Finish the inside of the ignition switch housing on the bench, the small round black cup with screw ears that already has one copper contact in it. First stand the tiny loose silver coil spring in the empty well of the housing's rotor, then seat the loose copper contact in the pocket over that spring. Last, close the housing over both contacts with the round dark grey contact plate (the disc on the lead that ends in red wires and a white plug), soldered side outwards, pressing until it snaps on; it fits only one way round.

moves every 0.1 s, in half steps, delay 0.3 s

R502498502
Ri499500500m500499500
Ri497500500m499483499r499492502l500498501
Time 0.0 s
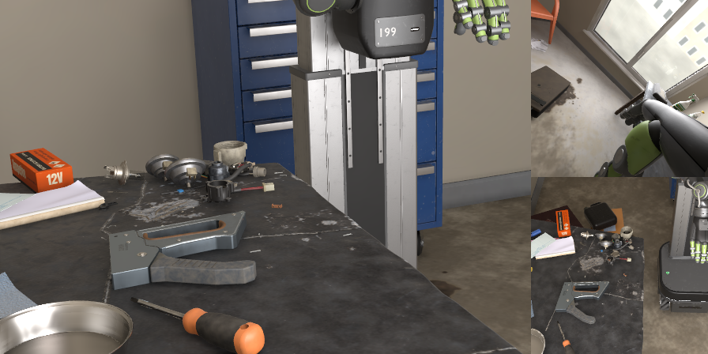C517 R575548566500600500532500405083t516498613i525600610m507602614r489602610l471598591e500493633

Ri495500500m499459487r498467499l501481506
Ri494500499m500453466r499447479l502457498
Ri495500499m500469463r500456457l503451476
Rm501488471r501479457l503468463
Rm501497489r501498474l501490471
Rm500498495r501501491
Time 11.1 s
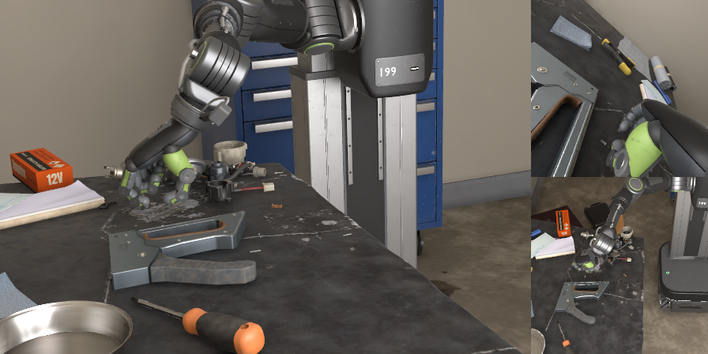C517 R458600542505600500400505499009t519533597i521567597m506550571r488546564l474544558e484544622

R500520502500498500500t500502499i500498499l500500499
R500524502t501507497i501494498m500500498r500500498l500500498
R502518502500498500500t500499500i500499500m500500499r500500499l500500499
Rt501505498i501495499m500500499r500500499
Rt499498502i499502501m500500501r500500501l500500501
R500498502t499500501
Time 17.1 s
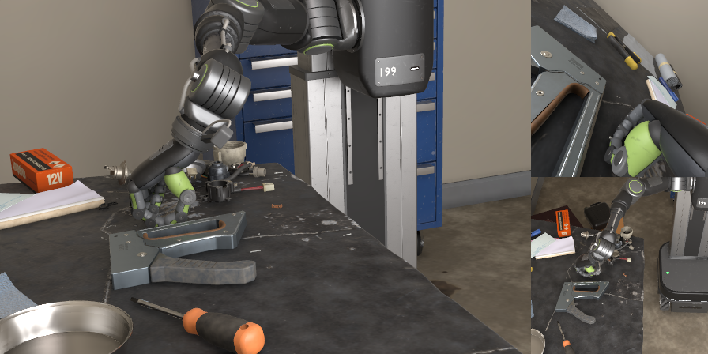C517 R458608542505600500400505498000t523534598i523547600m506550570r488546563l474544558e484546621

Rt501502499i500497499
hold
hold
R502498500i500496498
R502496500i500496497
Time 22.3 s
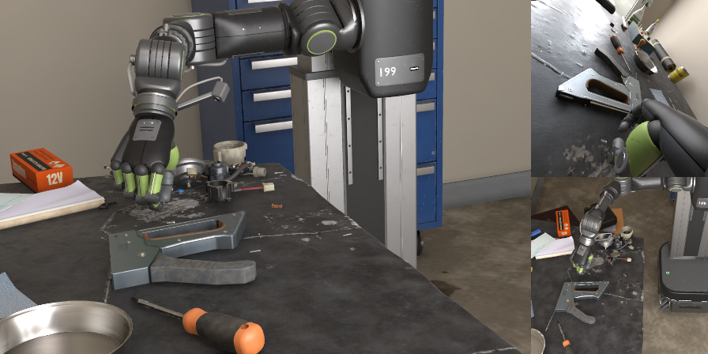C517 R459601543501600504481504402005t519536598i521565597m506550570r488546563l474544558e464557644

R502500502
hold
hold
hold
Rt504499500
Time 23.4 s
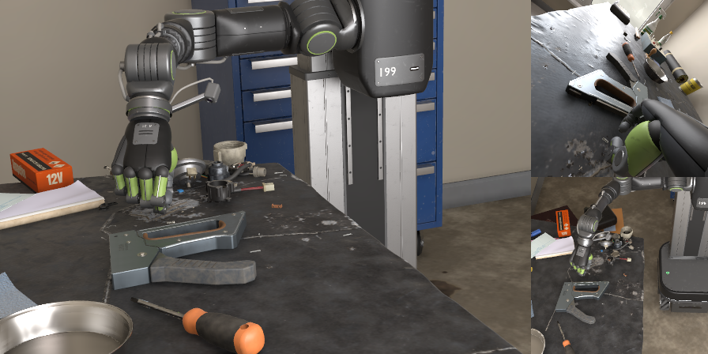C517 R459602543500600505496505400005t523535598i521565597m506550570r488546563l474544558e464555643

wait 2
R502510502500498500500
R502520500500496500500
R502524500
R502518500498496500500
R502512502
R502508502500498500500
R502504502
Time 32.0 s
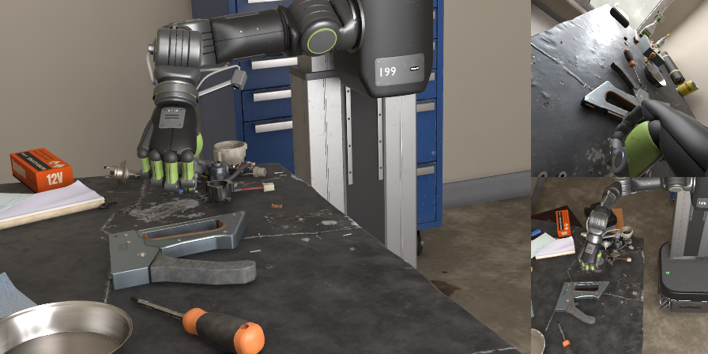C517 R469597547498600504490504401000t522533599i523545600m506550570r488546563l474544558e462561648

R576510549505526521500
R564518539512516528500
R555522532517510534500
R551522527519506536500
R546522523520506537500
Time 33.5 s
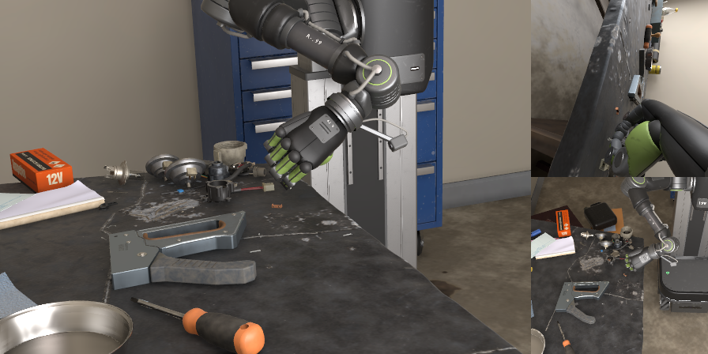C517 R501602568436570532456500410000t522533599i523545600m506550570r488546563l474544558e488536622

R506502501512502539500e596500478
R506502501512502537500e592510482
R504502499511502533500e579516488
R504500499508502527500e564518492
R502500502505502521500
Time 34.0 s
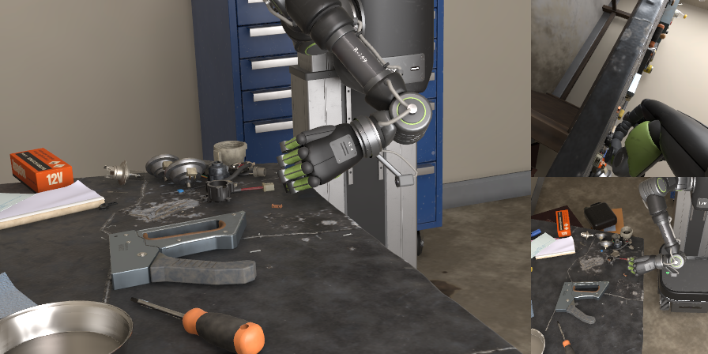C517 R502602568417537541454496411000t522533599i523545600m506550570r488546563l474544558e512532614

R502500502505500518500e538518496
R502500502504500512500
hold
hold
hold
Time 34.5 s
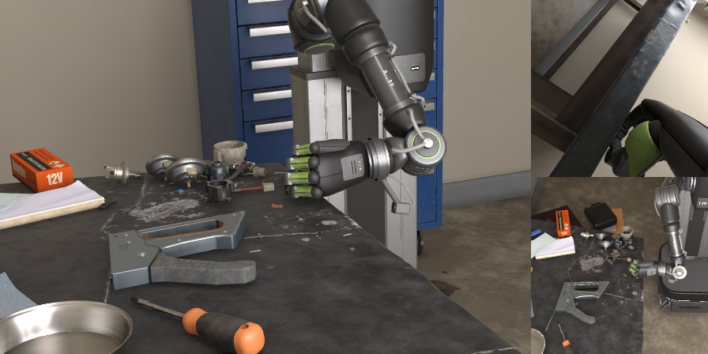C517 R503602568412516544454492411000t522533599i523545600m506550570r488546563l474544558e527536612

hold
R500500502
R500504500e512502500
R500504500e516502502
R502504500e519500503
Re514500502
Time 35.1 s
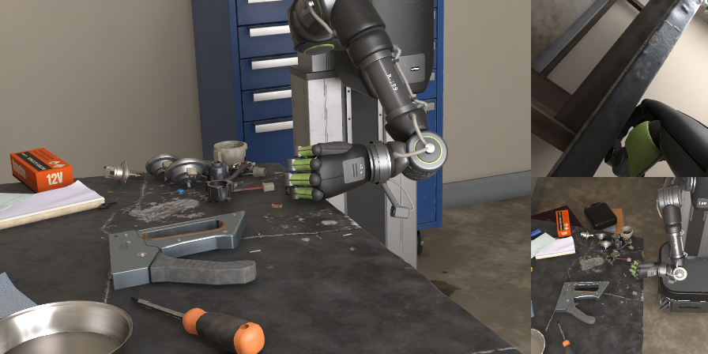C517 R503603568411512544455491411000t522533599i523545600m506550570r488546563l474544558e528537612

R502500502
hold
hold
hold
R500498502t501502499i500498498
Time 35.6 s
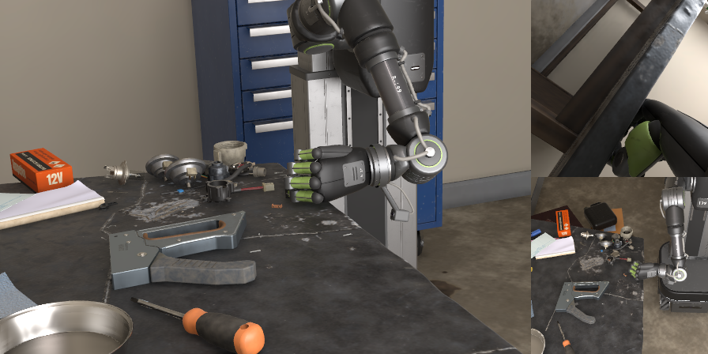C517 R503604568411512544455491411000t522533599i523545600m506550570r488546563l474544558e532537613

Rt500501500i500499500
Rt500499500i500501501
Rt500497500i500503501
Rt500496500i500504501
Rt499494500i500512501
Rt498494500i499519500
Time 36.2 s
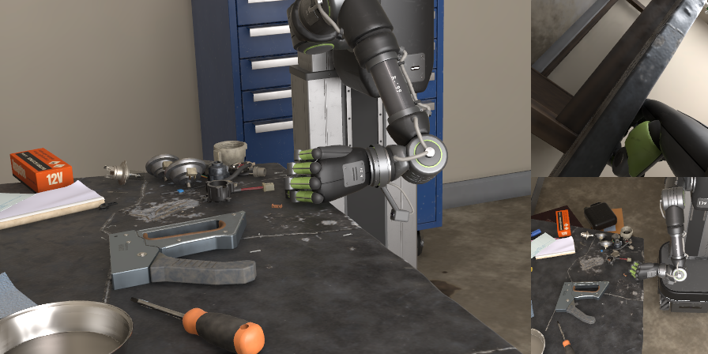C517 R503604568411512544455491411000t522533599i523546600m506550570r488546563l474544558e532537613

Rt497498499i498517499
Rt498502498i499511497
Rt498504499i498505497
Rt499504499i499502498
Rt499504500
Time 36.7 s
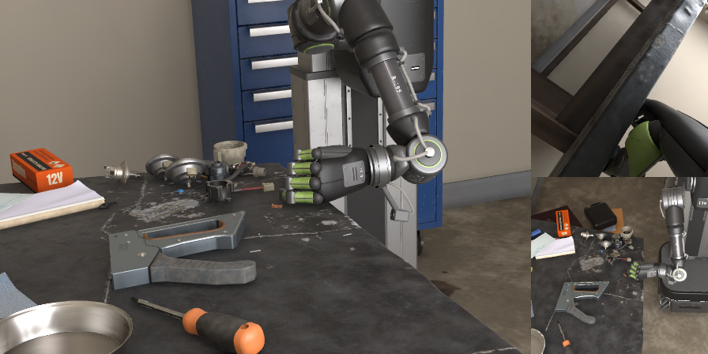C517 R503604568411512544455491411014t520526599i522563601m506550570r488546563l474544558e532537613

hold
hold
R506496501
R510492499
R514488498
R516484496
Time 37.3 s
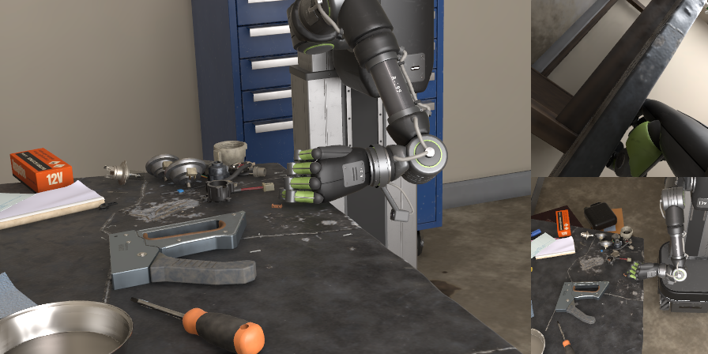C517 R503604568411512544455491411010t518532598i521568598m506550570r488546563l474544558e532537613

R516476496500500498500e520486509
R516472496497500496500e522478515
R508474499496500486500e504466516
R500482502492498477500
R494484503489498467500
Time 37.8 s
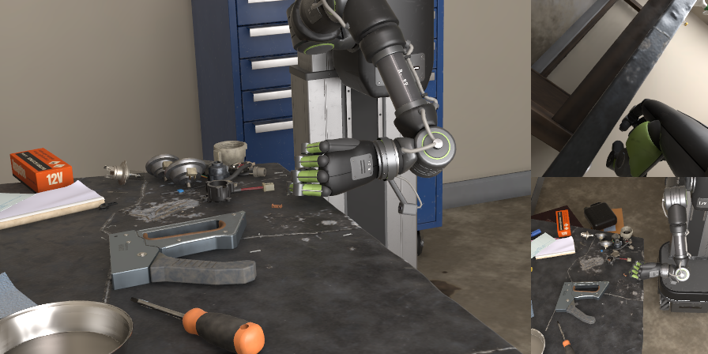C517 R506600566411513544455492411010t518532598i521568598m506550570r488546563l474544558e534536614

R495486505488498463500
R495486505488498461500
R495486505488498459500
R495488505486498460500
R495490505484500462500e436464530
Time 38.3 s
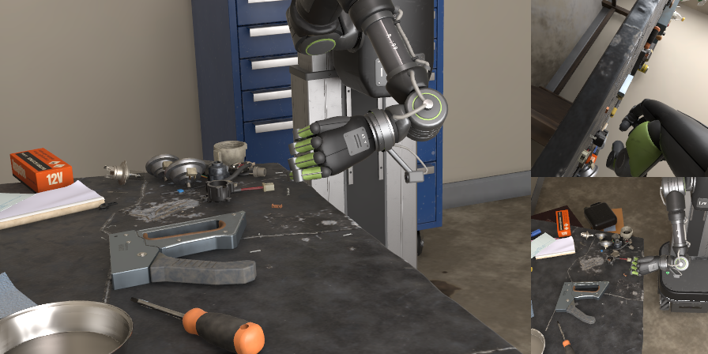C517 R506597566416536541454496411010t518532598i521568598m506550570r488546563l474544558e529525618

R493494505483502464500
R491496505481504464500
R489498508479506465500
R489498510479506465500
R491500507481506466500
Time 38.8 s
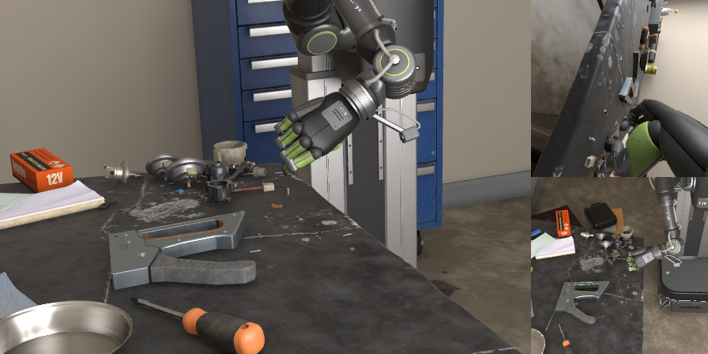C517 R504596567434567534454499411010t518532598i521568598m506550570r488546563l474544558e515515625

R489500508481506466500
R489500508481506464500e433500540
R489500508479504465500e432504545
R491502507481504468500e441508541
R495502507484504472500e465500536
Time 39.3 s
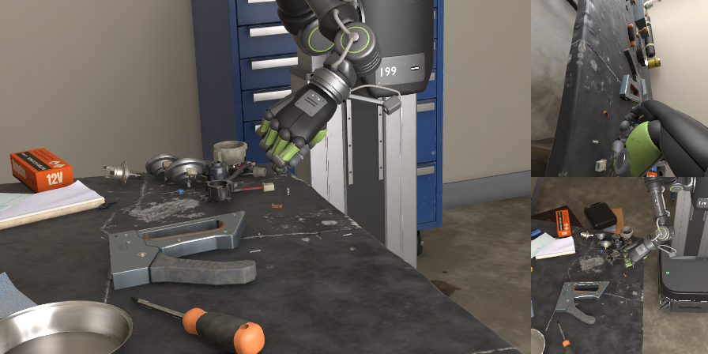C517 R502597568459588523449499414010t518532598i521568598m506550570r488546563l474544558e501510634

R497504505488504475500e535462531
R496500503489504479500e579442527
R498496502490502487500e572456520
R500496502
hold
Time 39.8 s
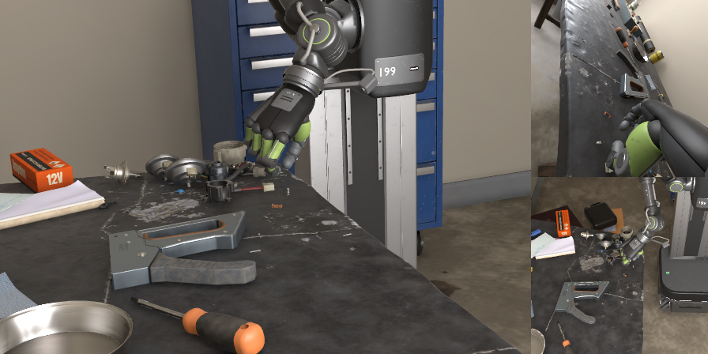C517 R501598569484598511446500416010t518532598i521568598m506550570r488546563l474544558e491509644

hold
hold
hold
hold
R505510503495502493500t500502500i500497499e514496500
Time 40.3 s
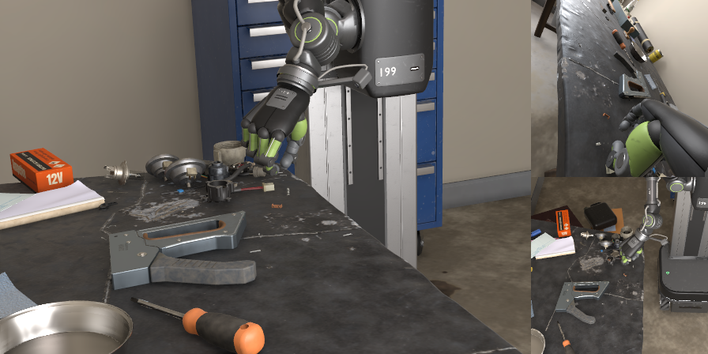C517 R500598569488599507446500416010t518532598i521568598m506550570r488546563l474544558e500503646

R509522507490502487500t500501499i500498499e528490500
R512524510490500485500t501506496i501494497m500500499r500500499l500500499e532490497
R511518508492500489500t500502500i500499500m500500501r500500501l501500500e526492498
R507514507495500491500t501504498i501496498m500500499r500500499l500500499e524496496
R505510505t500498502i500501501m500500501r500500501l500500501e522498497
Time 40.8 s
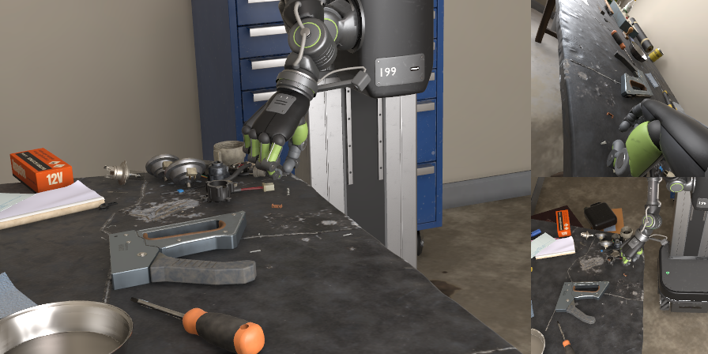C517 R502601570494600503445499416008t518534597i521566597m506550570r488546563l474544558e503502646

R503506504497500496500t500500499i500498500m500500499r500500499l499500500e514498498
Rt500499501i500502501m500500501r500500501l500500501
Rt500500501i500502501
hold
hold
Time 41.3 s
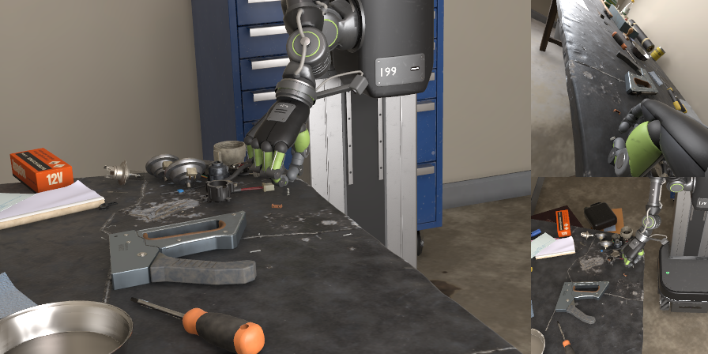C517 R503604571500600500445500416004t519536596i521563596m506550570r488546563l474544558e509501646

hold
hold
R502496500
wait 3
R500508500t500502499i500498499r500500499e513502492
R500516500t501506497i501495498m500500498r500500498l500500498e524504484
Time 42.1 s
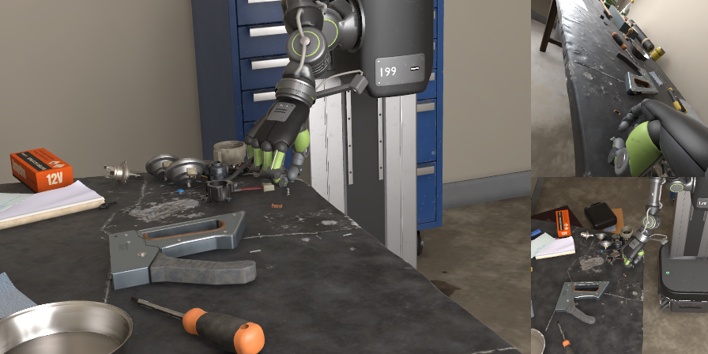C517 R503604571500600500445500416005t519536597i522565597m506550571r488546564l474544558e509501646

R500518500t500502499i500498499m500500499r500500499l500500499e530504481
R502512500t501506497i501495498m500500498r500500498l500500498e526502486
Rt499498502i499501501m500500501r500500501l500500501e517502491
R500504502i499502501
hold
R502502500
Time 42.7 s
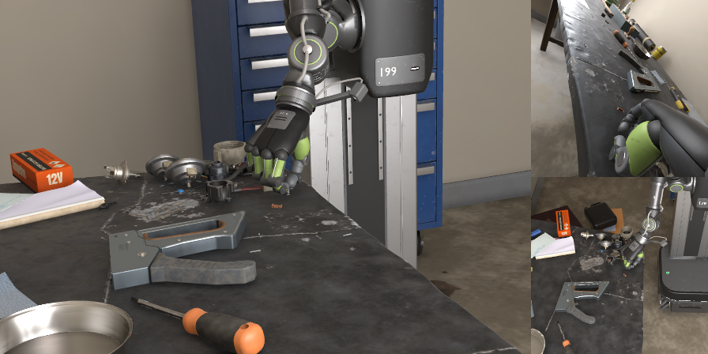C517 R503607570500600500445500416000t519540595i522562596m506550570r488546562l474544557e514502643

R502500500
hold
hold
hold
R502500502
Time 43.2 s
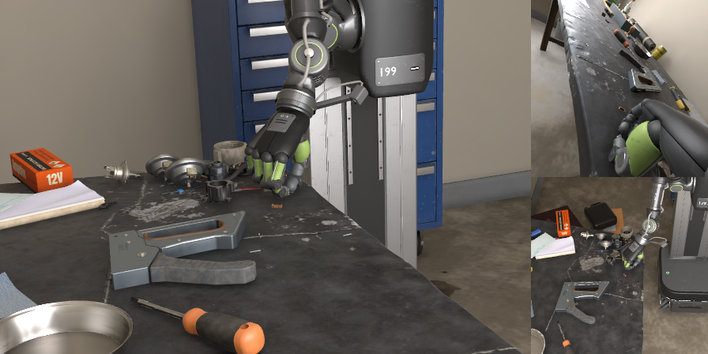C517 R503608570500600500445500416002t518538597i521563597m506550571r488546564l474544558e515502642

hold
hold
R500498502
hold
hold
hold
R502498500
R502496500
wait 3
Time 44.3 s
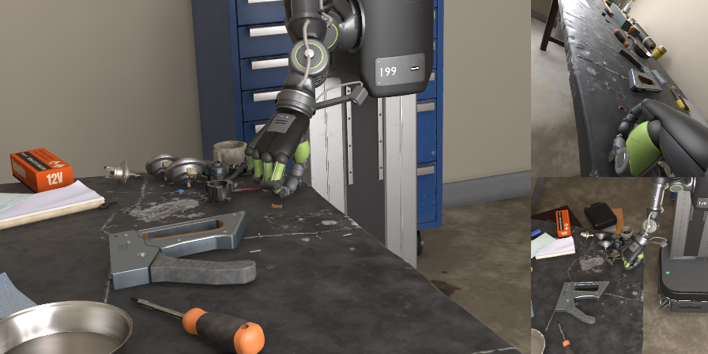C517 R503608570500600500445500416002t518538598i521563597m506550571r488546564l474544558e515502642

Rt500505500i500496499
hold
Rt500505500i500496499
Rt500505499i500496499
Rt500501499i500499500
Rt501501499m500500499r500500499l500500499
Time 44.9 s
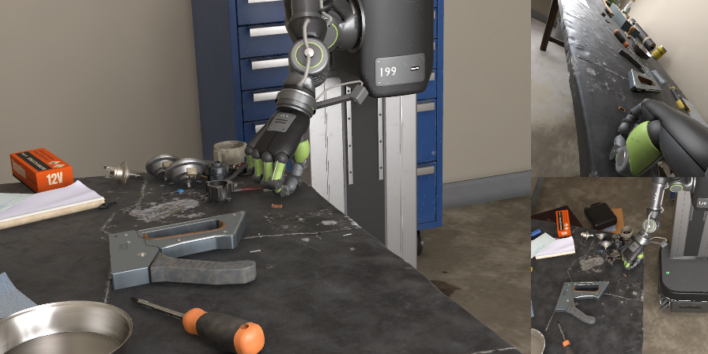C517 R503608570500600500445500416000t518541598i522561596m506550571r488546564l474544558e515502642

Rm500500498r500500498l500500498
Rt501502499i500498499
Rm500500498r500500498
hold
hold
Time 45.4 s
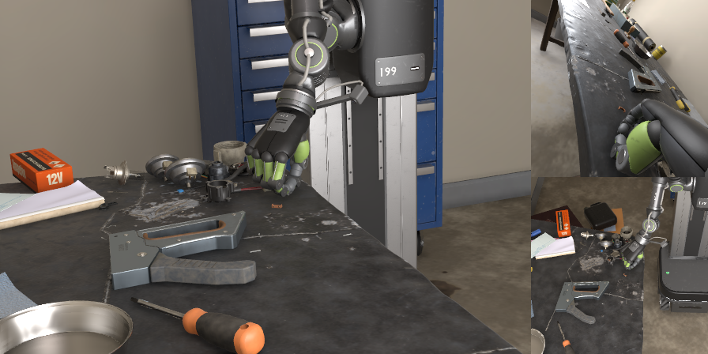C517 R503608570500600500445500416000t518543597i522559596m506550570r488546563l474544557e515502642

hold
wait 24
R502496502
R502492502
R502488502
R500484500
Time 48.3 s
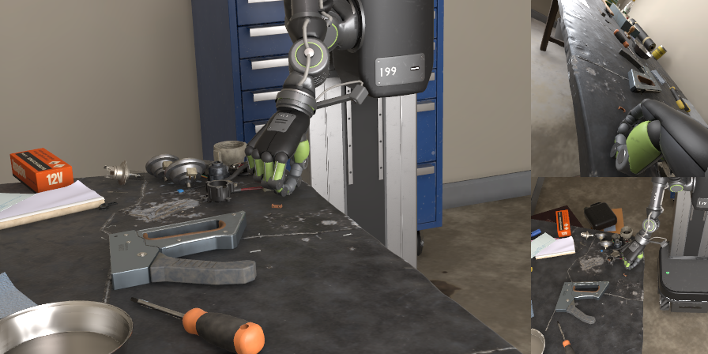C517 R503608570500600500445500416000t518543597i522559596m506550568r488546561l474544556e515502642

R500480500
R500476500
R502482502
hold
hold
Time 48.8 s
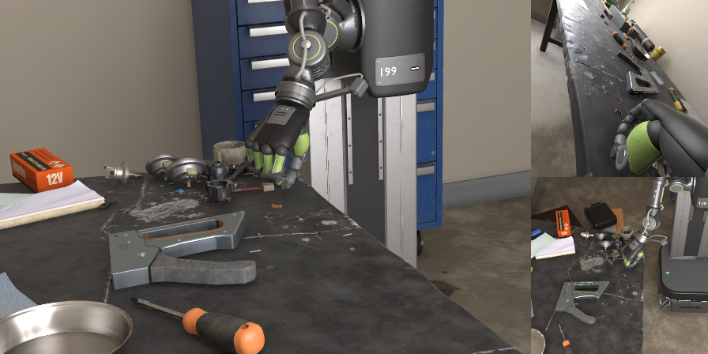C517 R503605570500600500445500416000t518543597i522559596m506550568r488546561l474544556e514501644

hold
hold
R492482501
R480466499e480494525
R451466499e485494522
R427478499e494498511
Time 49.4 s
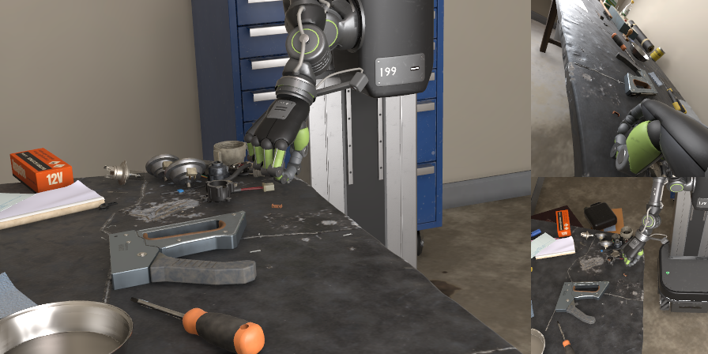C517 R503603570500600500445500416000t518543597i522559596m506550568r488546561l474544556e513500646

R411488499e490500501
R411492499e481504497
R429498500e483506492
R451504499e490508487
R472508500e498506486
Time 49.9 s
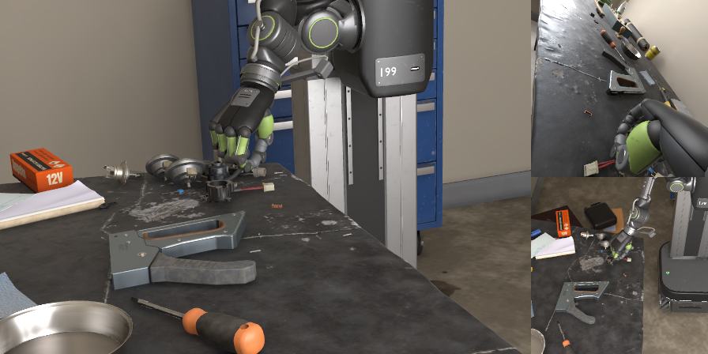C517 R490597570500600500445500416000t518543597i522559596m506550568r488546561l474544556e509499650

R484510500e502506486
R494510501e508504485
R498512500e512504484
Re510504488
hold
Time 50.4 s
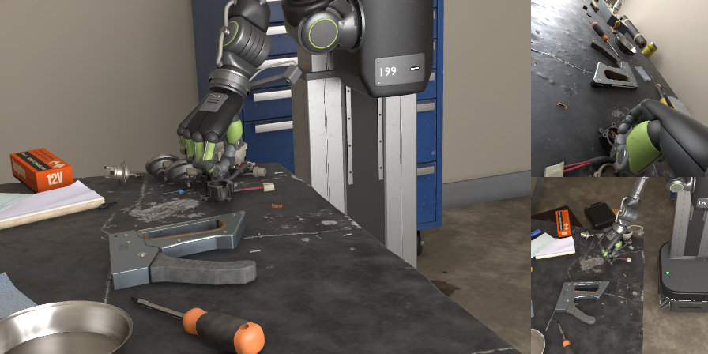C517 R478598570500600500445500416000t518543597i522559596m506550568r488546561l474544556e507501647

hold
R502498502
hold
hold
R502502500
hold
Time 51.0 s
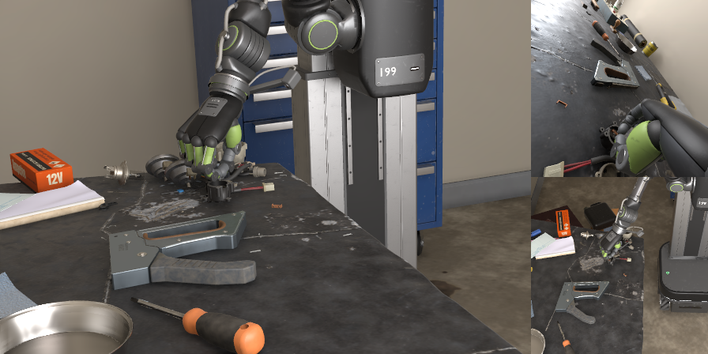C517 R478600569500600500445500416000t518543597i522559596m506550568r488546561l474544556e508501645

R502504500
hold
R502502502
hold
hold
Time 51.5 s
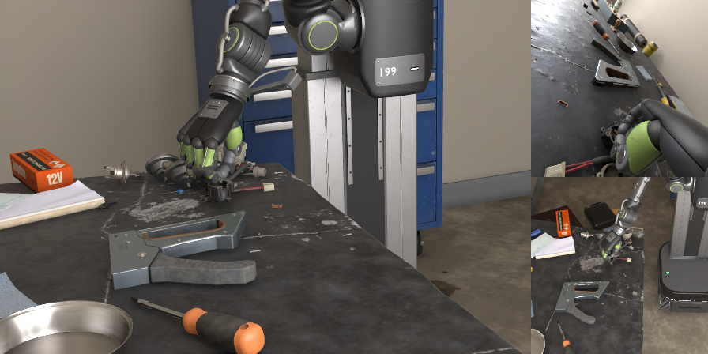C517 R478601569500600500445500416000t518543597i522559596m506550568r488546561l474544556e509502645

hold
R500500500
hold
hold
R502498502
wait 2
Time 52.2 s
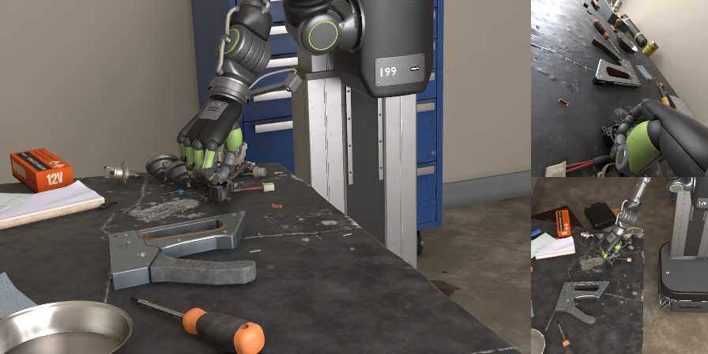C517 R478601569500600500445500416000t518543597i522559596m506550568r488546561l474544556e510502644

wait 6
R500496502
hold
hold
hold
hold
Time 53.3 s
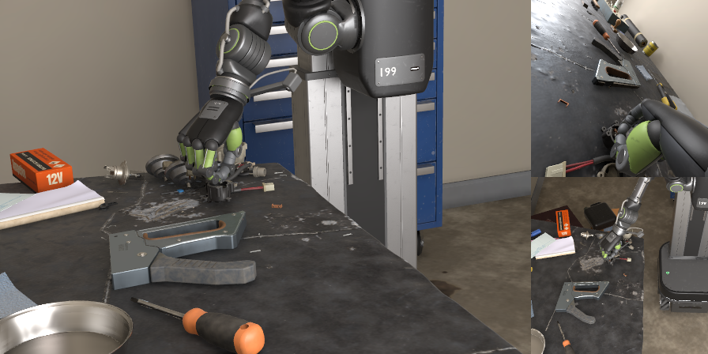C517 R478601569500600500445500416000t518543597i522559596m506550568r488546561l474544556e510502644

R502500502
hold
hold
hold
hold
R502498500
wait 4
R500500500
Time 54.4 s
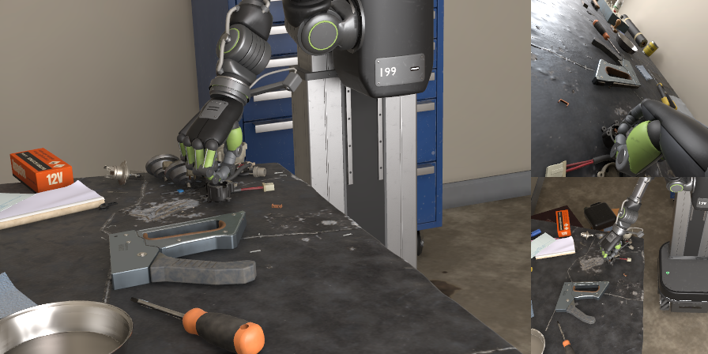C517 R478601569500600500445500416000t518543597i522559596m506550568r488546561l474544556e510502644

hold
hold
hold
hold
R502498502
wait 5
R500498502
